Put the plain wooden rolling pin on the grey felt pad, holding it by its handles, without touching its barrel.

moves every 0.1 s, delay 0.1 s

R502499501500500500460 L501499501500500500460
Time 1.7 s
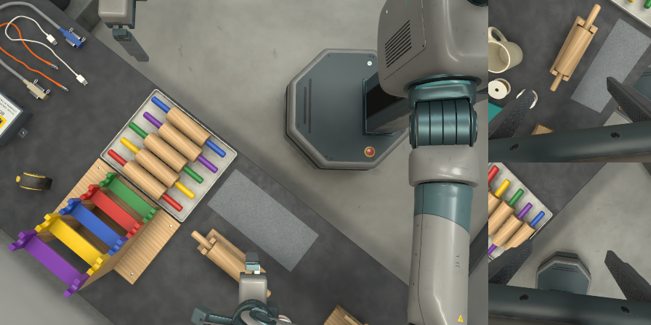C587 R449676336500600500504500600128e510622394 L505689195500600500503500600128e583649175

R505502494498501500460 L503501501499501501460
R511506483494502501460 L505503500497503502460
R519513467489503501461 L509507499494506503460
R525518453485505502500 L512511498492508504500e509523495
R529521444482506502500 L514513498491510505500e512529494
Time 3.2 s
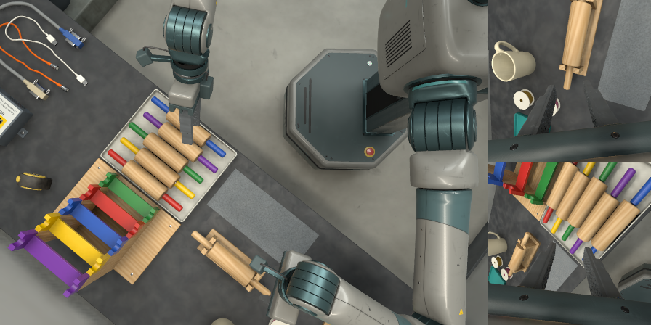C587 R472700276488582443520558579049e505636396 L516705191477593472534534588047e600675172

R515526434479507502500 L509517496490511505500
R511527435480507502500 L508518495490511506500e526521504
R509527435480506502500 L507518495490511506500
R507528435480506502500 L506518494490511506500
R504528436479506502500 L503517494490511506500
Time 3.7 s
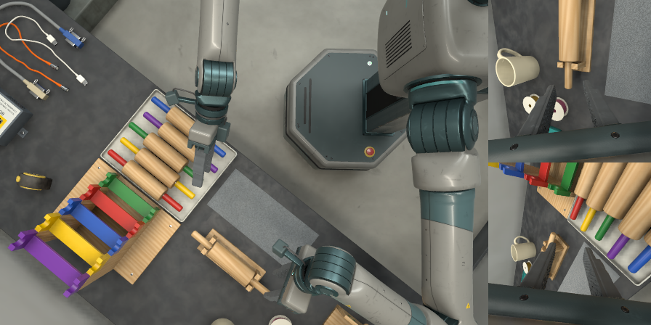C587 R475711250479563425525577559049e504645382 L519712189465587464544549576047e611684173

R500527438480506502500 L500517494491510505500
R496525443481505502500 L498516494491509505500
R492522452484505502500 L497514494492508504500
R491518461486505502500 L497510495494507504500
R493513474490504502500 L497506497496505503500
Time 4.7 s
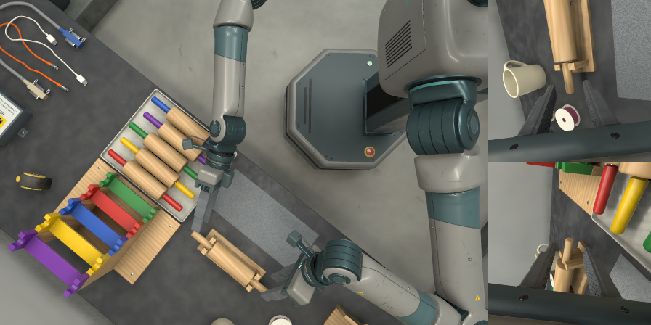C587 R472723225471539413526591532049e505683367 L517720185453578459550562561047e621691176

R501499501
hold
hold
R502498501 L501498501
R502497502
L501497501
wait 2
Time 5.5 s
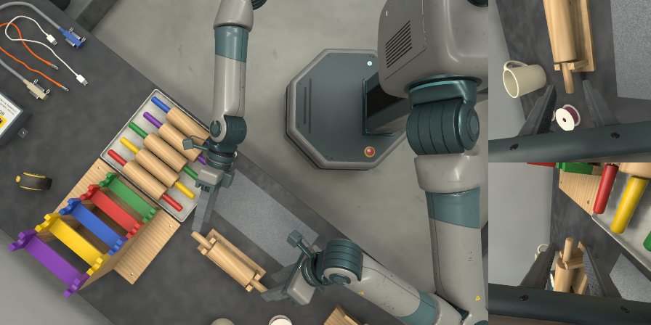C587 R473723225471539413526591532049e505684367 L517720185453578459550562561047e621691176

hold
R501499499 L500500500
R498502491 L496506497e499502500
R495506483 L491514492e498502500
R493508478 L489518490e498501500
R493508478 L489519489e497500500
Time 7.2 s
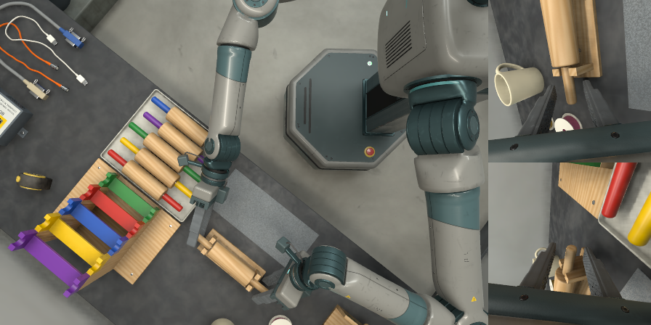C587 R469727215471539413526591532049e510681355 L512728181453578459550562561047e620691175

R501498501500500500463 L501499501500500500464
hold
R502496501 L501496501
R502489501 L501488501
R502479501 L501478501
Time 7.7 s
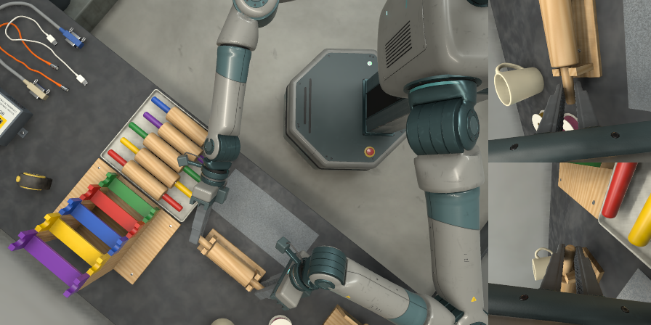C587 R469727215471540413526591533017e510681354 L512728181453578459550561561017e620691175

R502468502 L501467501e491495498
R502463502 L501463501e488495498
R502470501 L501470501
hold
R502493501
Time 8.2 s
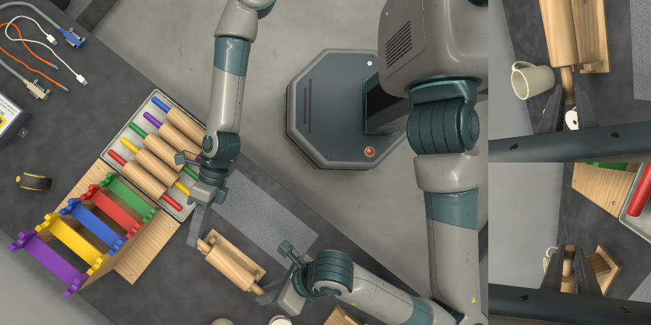C587 R469716215471539413526591532017e509673355 L512717181453579460550561561017e617689175

hold
hold
hold
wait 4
R507498508503500498500 L506498508503500498500
R513499516506500495500 L512498515506500495500
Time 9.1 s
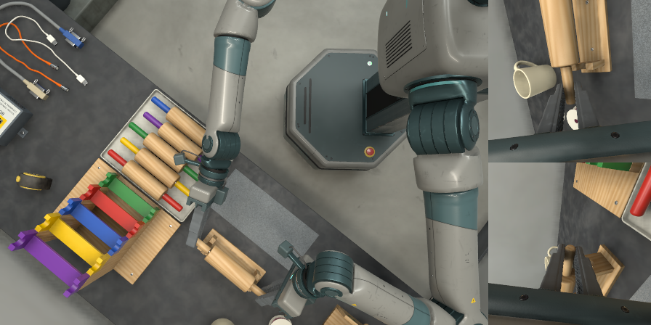C587 R469715215471540413527591533017e509671355 L512716181453579460550561561017e617689175

R519499525511500491500e497461508 L518499525511500491500
R524501532514500488500e498455511 L523500532514500488500
R526501535517500486500e500455510 L526500536517500486500
R528502537518500486500e500464511 L528501537518500485500
R529503537518500485500 L528502537518500485500
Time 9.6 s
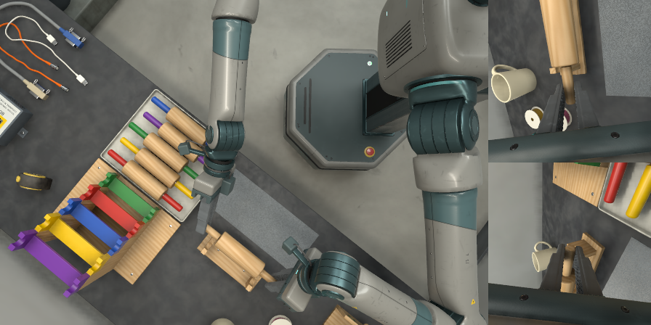C587 R476716225477556421538580546017e507658359 L519717191464589473557544570017e615687174

R529504537518499485500 L528503537518500485500
R528507537518499485500 L527506537518500485500e495487498
R528510536518499485500 L527509536518500485500
R526515535518500485500 L526514534518500485500
R525520532518499486500 L524519532517500485500
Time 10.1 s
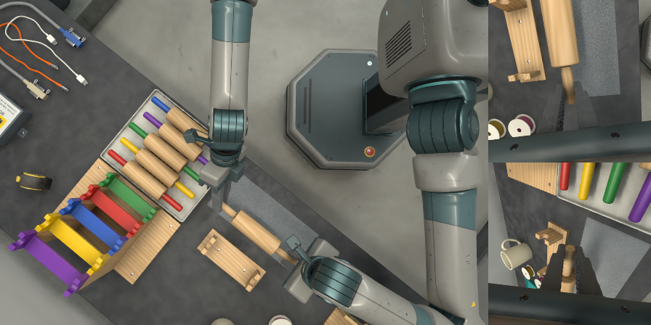C587 R488719240492579439553555565017e507650364 L531720206485599499563510577017e613684173

R521527527518499486500 L520526526517500485500
R517531521517499486500 L516531521517500485500
R512531514515500488500 L511531513515500487500
R508527508512500490500 L507527508512500490500
R505520504 L504521504508500494500e499500500
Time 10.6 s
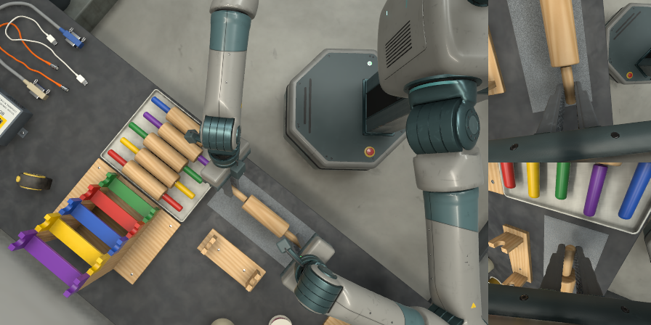C587 R494730247507590457560530574017e508655360 L537730214502598520562483576017e613683173

R502514502504500497500 L502515503e499501500
R501508502 L501509502e499501500
R501504501 L501505501500500499500e497501500
hold
hold
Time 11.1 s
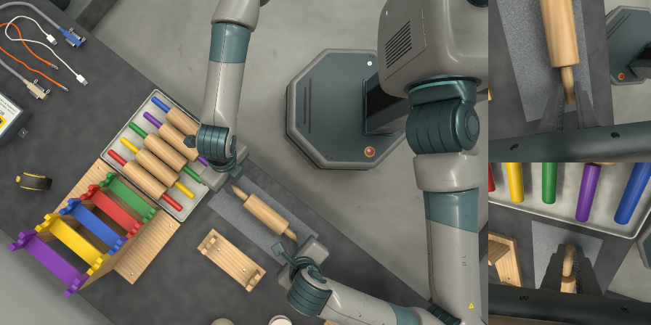C587 R494736248510592462561524575017e509660355 L537736214506597525562477575017e613684173

R501499501 L501499501
hold
hold
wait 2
R500498500
hold
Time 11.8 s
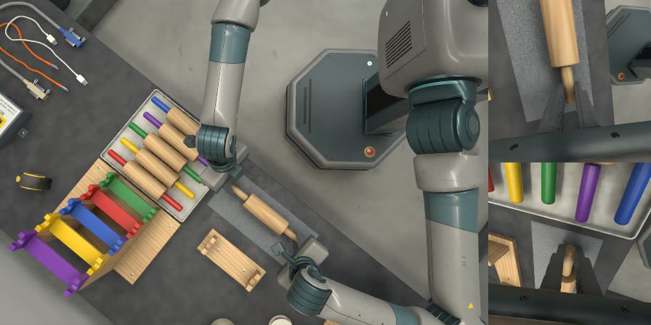C587 R494736248510592462561524575017e509660355 L537736214506597525562477575017e613684173

hold
hold
hold
R501499501499500500521 L501499501500500500521
hold
hold
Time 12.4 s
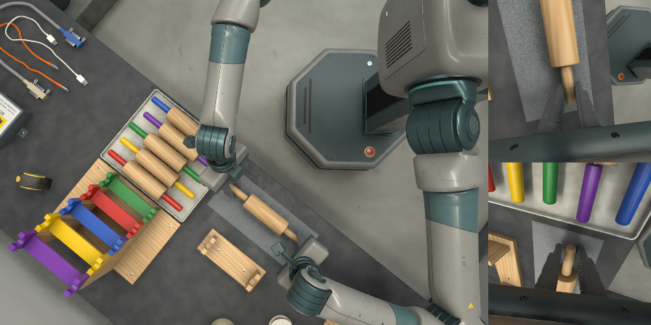C587 R494736248511592462561524575038e509660355 L537736214506597525561477575034e613684173

hold
R500492504 L501492499
R499480509 L500480496
R496464516 L500463491
R492449524 L500447486
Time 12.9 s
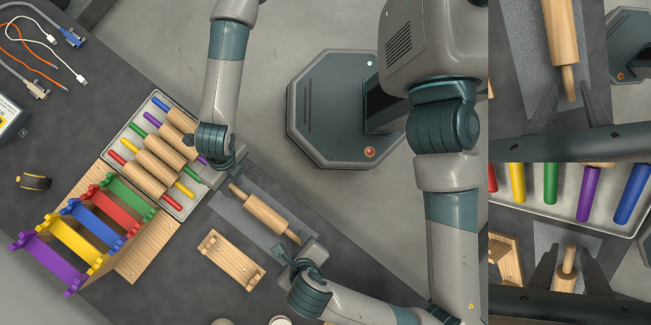C587 R493731250511592461561525575038e508657358 L537731213506597525561476575038e613683173

R489443529 L503440482
R487444530 L505442480
R489457525 L507455483e496488498
R493474516e500485509 L505472489
Re501493501
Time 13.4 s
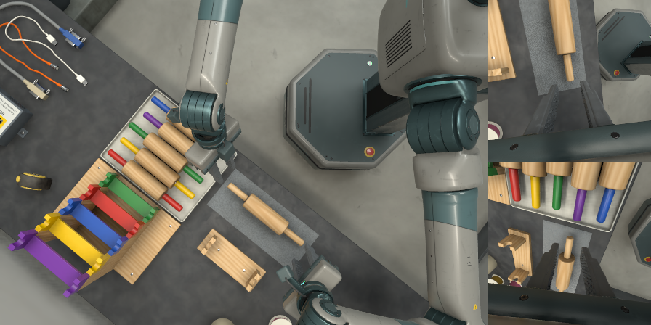C587 R489713259510592461561525575038e506648367 L538712206506597525561477575038e611680173

hold
R501498501
hold
hold
hold
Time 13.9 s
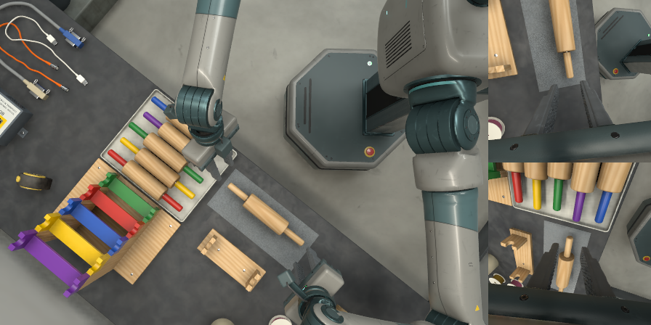C587 R488712260511592461561524575038e507645368 L538711206506597525561476575038e611678172

hold
hold
hold
hold
hold
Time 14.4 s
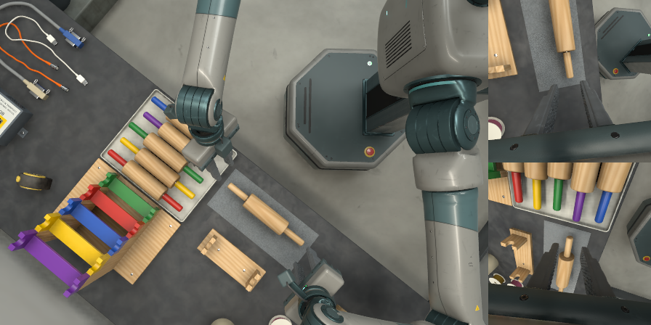C587 R488712260511592461561525575038e507645368 L538711206506597525561476575038e611678172

done
